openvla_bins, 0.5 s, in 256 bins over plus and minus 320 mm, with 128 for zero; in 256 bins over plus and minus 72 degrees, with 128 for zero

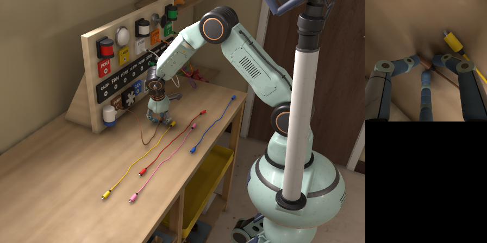R -95 -12 1553, 3 61 79, -21 78 -59, 26, tips 0 -21 146, 18 10 146, -18 10 146. Base. Camera 877, 4 -83 -56

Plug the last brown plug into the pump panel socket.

128 128 130 128 128 128 49 128 128 128 128 128 128 128 128 128 128 128 128
